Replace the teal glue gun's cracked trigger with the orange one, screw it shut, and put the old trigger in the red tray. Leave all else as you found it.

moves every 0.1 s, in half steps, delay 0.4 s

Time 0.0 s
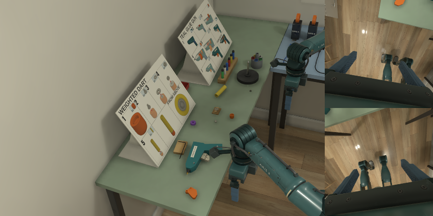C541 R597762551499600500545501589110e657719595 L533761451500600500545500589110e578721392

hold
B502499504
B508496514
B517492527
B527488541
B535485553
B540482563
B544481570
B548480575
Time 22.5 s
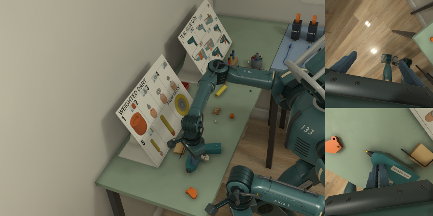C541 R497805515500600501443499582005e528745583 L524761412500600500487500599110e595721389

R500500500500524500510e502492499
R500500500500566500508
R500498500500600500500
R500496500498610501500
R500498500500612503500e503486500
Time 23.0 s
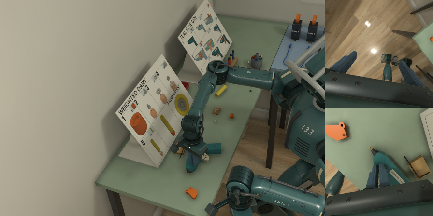C541 R497805515499600500429499571006e528746584 L524761412500600500487500599110e595721389

R500500500500612503500
R500500500498612501500
R500500500498612501500e502486496
R500500500500612500500
R500500500500612500500
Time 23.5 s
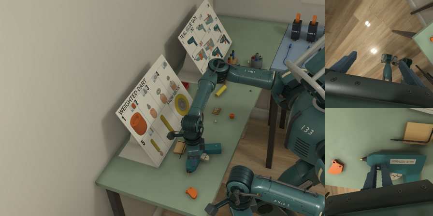C541 R497804515499600501512500599013e529743583 L524761413500600500487500599110e595721390

R500500500498612501500
R500498500500612503500e505480496
R500500500500612503500
R500500500500612503500
R500500500498612501500
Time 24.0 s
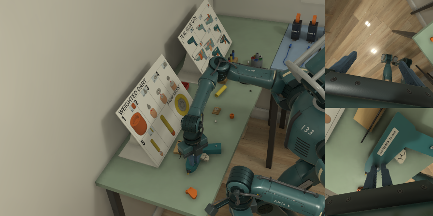C541 R497804515500600500591500542013e529740582 L524761412500600500487500599110e595721389

R500500500500612500500
R500500500500612500500e504482492
R499500498500612503500
R500500500500612503500
R500500500498610501500
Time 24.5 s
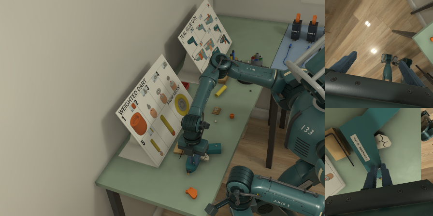C541 R497804515499600500583501445013e530736582 L524761412500600500487500599110e595721389

R500500500500612500500e507480489
R500500500500612500500
R500498500500612503500
R500498503500612503500
R500500500498612501500
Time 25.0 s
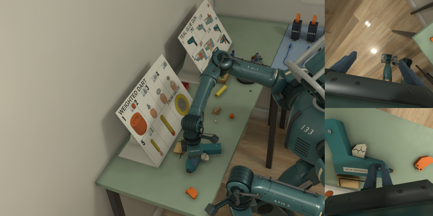C541 R497804515499600500498500400013e531732580 L524761412500600500487500599110e595721389

R500500500498612501500e507476484
R500500500500612500500
R500500500500612500500
R500504500500588500487
hold
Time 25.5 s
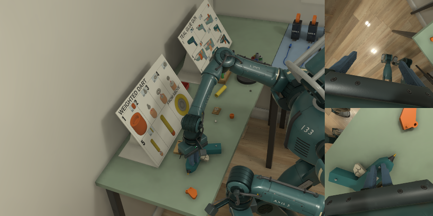C541 R497804515499600500414499450013e533727577 L524761412500600500487500599110e595721390

R500500500500486500500
R500500500500432500500
R500500500500400500500
R500500500502388499500
R500500500502388499500
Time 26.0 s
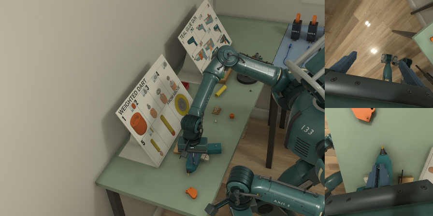C541 R497805515500600500401499516006e535722574 L524761412500600500487500599110e595721389

R500500500500388497500
R500500500500390497500e495516509
R500500500499388498500
R500500500500388500500
R500500500500388500500
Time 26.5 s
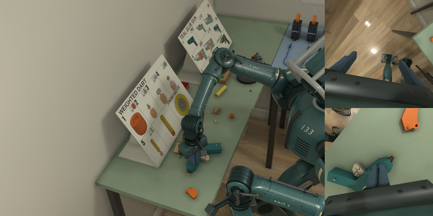C541 R497805515499600501427500432006e533727577 L524761412500600500487500599110e595721389

R500500500502388499500
R500500500502388499500
R500500500500388497500
R500500500500390497500e498510504
R500500500502388499500
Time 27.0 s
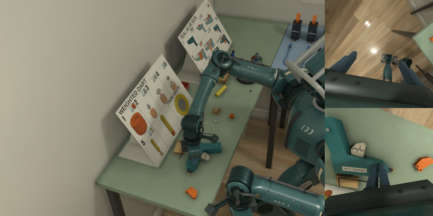C541 R497805515499600500520500402006e531732580 L524761412500600500487500599110e595721389

R500500500500388500500
R500500500499388498500
R500500500500388497500
R502500499502388499500
R502500499502388499500e498508501
